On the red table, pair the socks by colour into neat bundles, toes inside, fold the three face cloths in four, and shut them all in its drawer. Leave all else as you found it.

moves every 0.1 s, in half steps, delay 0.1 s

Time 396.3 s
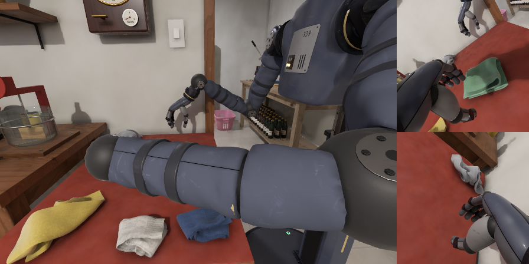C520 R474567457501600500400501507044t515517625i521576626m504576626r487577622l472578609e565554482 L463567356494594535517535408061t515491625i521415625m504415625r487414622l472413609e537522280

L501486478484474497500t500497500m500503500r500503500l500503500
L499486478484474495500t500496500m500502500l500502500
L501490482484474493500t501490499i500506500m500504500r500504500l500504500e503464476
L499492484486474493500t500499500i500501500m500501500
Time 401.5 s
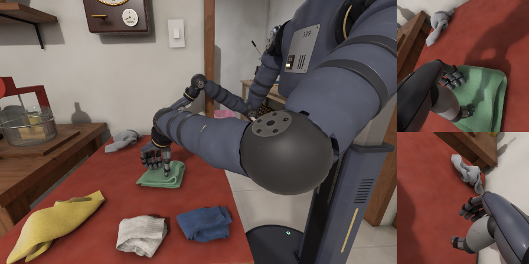C520 R474567457501600500400501507044t515517625i521576626m504576626r487577622l472578609e565554482 L469582384500600500560500420044t515482624i521424625m504423626r487423622l472421609e525524296

L549502481500496500500
L551502479500496498500m500501500
L551502479500496498500
L551502479498494500500r500501499
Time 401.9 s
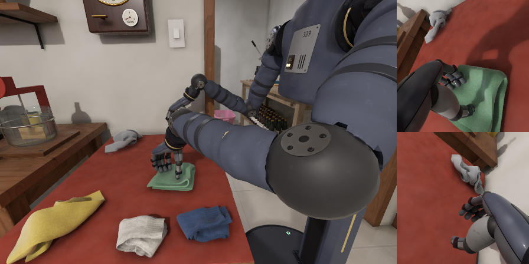C520 R474566457501600500400501507044t515517625i521576626m504576626r487577622l472578609e565554482 L479582380500600500562500422044t515483625i521424625m504423626r487422622l472421609e532526289

L551502479
L553502479500496498500t500501499
L551502479500496498500
L551502479500494500500
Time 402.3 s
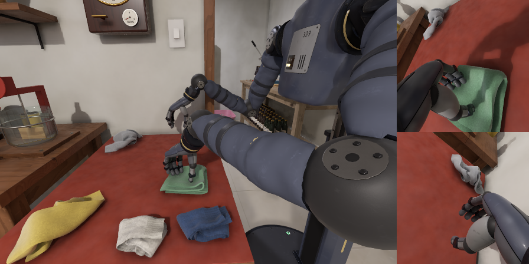C520 R474566457501600500400501507044t515517625i521576626m504576626r487577622l472578609e565554482 L490582376500600500565500424044t515483624i521424625m504423626r487423621l472421609e539527283

L551502479
L553502479500496498500
L553502479500496498500m500501499
L553502479500494498500
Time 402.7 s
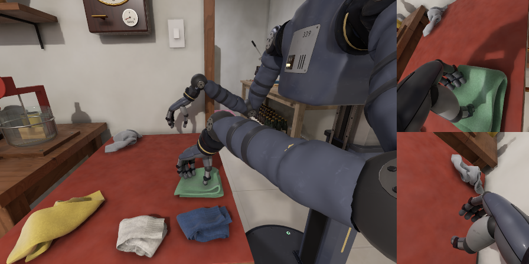C520 R474566457501600500400501507044t515517625i521576626m504576626r487577622l472578609e565554482 L501582371500600500568500426045t515483624i521424625m504423626r487423621l472421609e546527277

L551504479
L545504482500496500500t500501501
L539502484500496500500
L529502488
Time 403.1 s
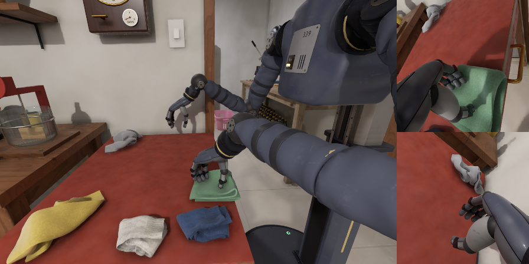C520 R474566457501600500400501507044t515517625i521576626m504576626r487577622l472578609e565554482 L511582367500600500570501429044t515483624i521424625m504424625r487423621l472421609e554527272

L518502493m500500501
L508504498
hold
L502502500
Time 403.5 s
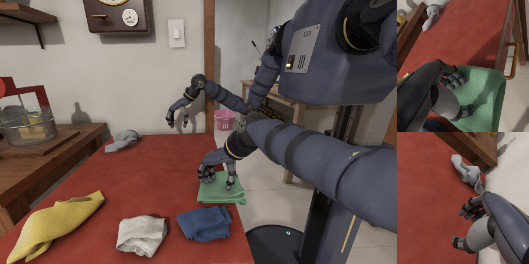C520 R474566457501600500400501507044t515517625i521576626m504576626r487577622l472578609e565554482 L514582366500600500571500429044t515483625i521424625m504424625r487423621l472421609e555526272

hold
L500500500r500499500
R494498498 L500494500t500500499i501500500
R484498499500500502500 L500484500500498500500
R470496498500500506500 L498466498500496500500
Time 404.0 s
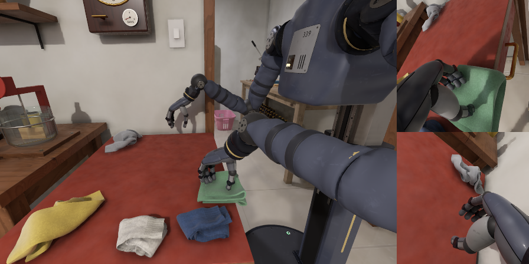C520 R473566457500600500400500507044t515517625i521576626m504576626r487577622l472578609e564554482 L514581366500600500571500429044t515483624i521424625m504424626r487423621l472421609e555526271

R456494496500498508500 L496450498500496500500
R444494497501498510500 L494446498500496500500i499500500r500501500
R436494498501500510500 L492452496500494500500t500500501
R432496498501500510500 L479460491500490500500
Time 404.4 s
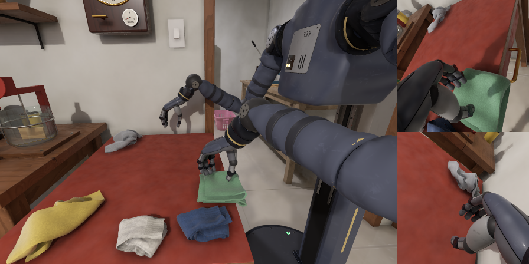C520 R463565456495600500400495506044t515517625i521576626m504576626r487577622l472578609e557552480 L514571365500600500573500432044t515483624i521424625m504424626r487423621l472421609e553523270

R432496498501500510500 L469470488500488498500
R432496498501500510500 L453476483498488498500
R430496500501500512500 L441480481500486500500
R430496500501500510500 L429482478500484500500
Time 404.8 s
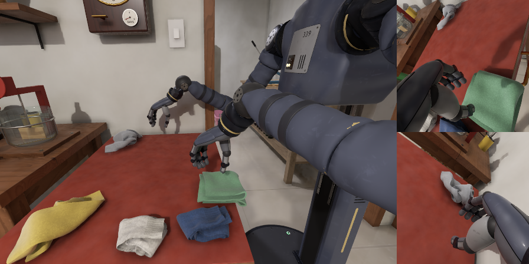C520 R448564456488599501401488506044t515517625i521576626m504576626r487577622l472578609e548550476 L506565362500600500579499438044t515483625i521424625m504424626r487423621l472421609e550521271

R432498500501500510500 L423484476500484500500e474484505
R434498500501500510500 L420488474500484500500
R438500499500502508500 L422492474500484502500
R442500499500500508500 L427496476500484502500
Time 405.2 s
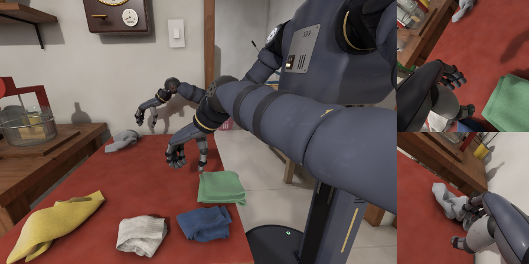C520 R433564456482598501402482506044t515517625i521576626m504576626r487577622l472578609e539546472 L489562357501600500586499448044t515483625i521424625m504424626r487423621l472421609e545518272

R444500499500500508500 L429498478500484500500
R446504501500500508500 L427498476500484500500
R446510501500498506500 L425498476500484500500
R452516501500498506500 L429500478500484502500
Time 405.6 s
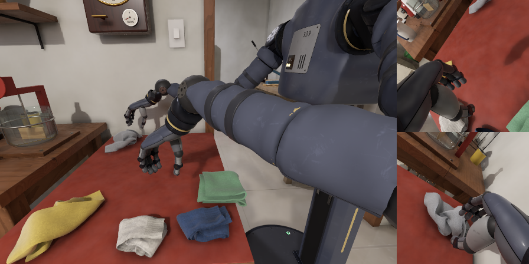C520 R421565456477597502403477506044t515517625i521576626m504576626r487577622l472578609e531542469 L474562352501600500591499459044t515483625i521424625m504424626r487423621l472421609e540518276

R458518500 L437500479500484502500
R472524500500500504500 L449500483498486502500
R482530499 L463498488498490500500
R492544500 L478500493500492500500
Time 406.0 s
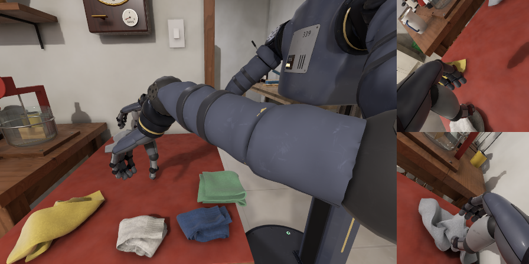C520 R413569456475597501403475505044t515517625i521576626m504576626r487577622l472578609e527539466 L461562349501600500595499468044t515483625i521424625m504424626r487423621l472421609e535519279

R496550500 L486498497
R500542500 L494500498500498502500
R500526500 L498500498
R500514500 L500500500500498500500
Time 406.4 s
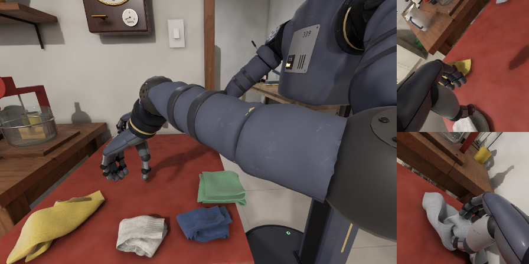C520 R412578456474597501404474505044t515517625i521576626m504576626r487577622l472578609e527540465 L458562348500600500596500471044t515483625i521424625m504424626r487423621l472421609e535519280

L500500500
hold
Rm500501500
hold
R502504500500498496500
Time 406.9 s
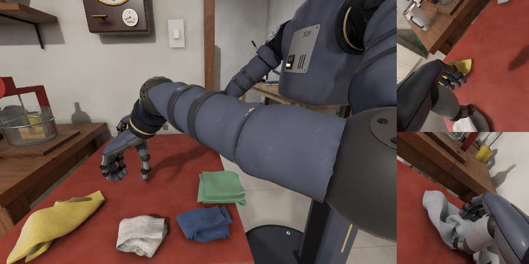C520 R412579456474597501404474505044t515517625i521576626m504576626r487577622l472578609e527540464 L458562348500600500596500472044t515483625i521424625m504424626r487423621l472421609e535519280

R502510500500498492500
R502514498499500488500
R506516492499500486500m499500500
R515512483499500486500
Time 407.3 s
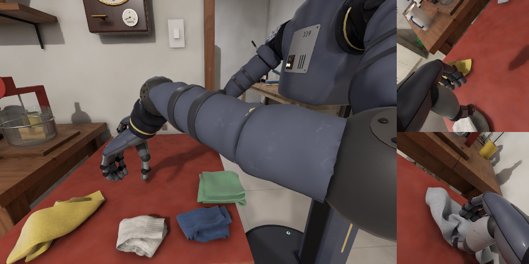C520 R413582455482598501402481504044t515517624i521576626m504577625r487577622l472578609e525538464 L458562348500600500596500472044t515483625i521424625m504424626r487423621l472421609e535519280

R523508477499500490500m499500500
R530506468500500492500m500500499
R536506462500500494500
R538506456500500496500r501499500
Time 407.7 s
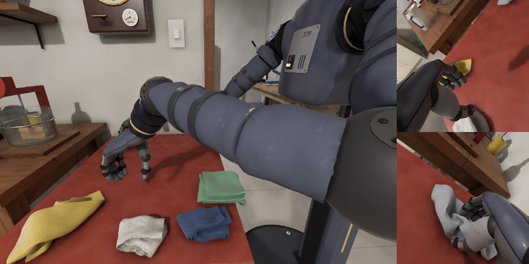C520 R419583449487599501401487504045t515517625i521576626m503577624r487578622l472578609e528541462 L458562348500600500596500472044t515483625i521424625m504424626r487423621l472421609e535519280

R538506454500500496500m501499500r501498500
R538506456e520516501
R538506458500500496500i500501499m501499501r500498500e517512511
R536504462500500496500e514512505 Le498494496
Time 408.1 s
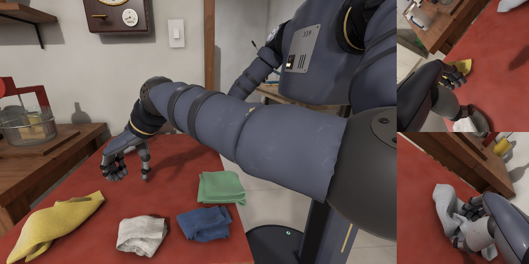C520 R426583440489599501401489504044t515517625i521576625m504577624r488577622l472578609e533545462 L458562348500600500596500472044t515483625i521424625m504424626r487423621l472421609e535519280

R534506460498500494500e516514493
R532504460e515512489
R534504458500500496500e512510499
R534506460500500496500m500500501e510506507
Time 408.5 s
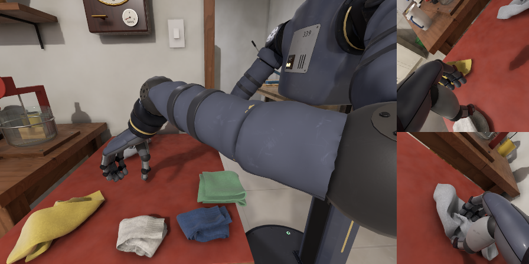C520 R433583432491600501401491505045t515517625i521577625m504576625r488577622l472578609e536548461 L458562348500600500596500472044t515483625i521424625m504424626r487423621l472421609e534518280

R532506462i500499501e510506503
R532506462498500496500r500498500
R534506460
R534506458500500496500e510508495
